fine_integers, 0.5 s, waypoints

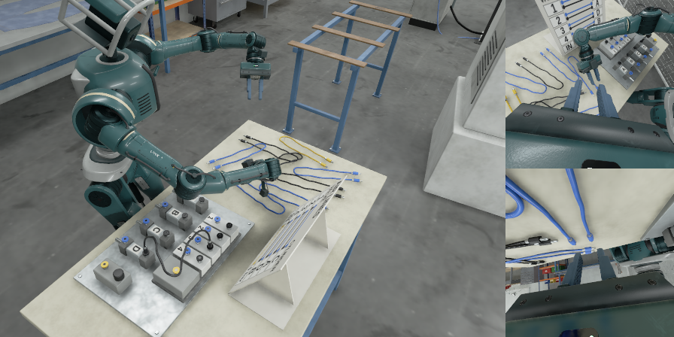R 454 -80 59, -56 52 -64, -67 -74 -1, 28. L 505 57 326, 3 -73 -68, -100 -5 1, 29. Base. Camera 452 -1152 1038, 4 75 -66, 100 0 6
45364,-8022,5938,-24198,9303,11220,2822,50477,5658,32628,17864,-16935,7638,2866,0,0,0

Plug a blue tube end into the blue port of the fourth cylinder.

42955,-6565,2768,-24200,9309,11221,2822,50521,5669,32537,17788,-16919,7706,2866,-40,-35,-7
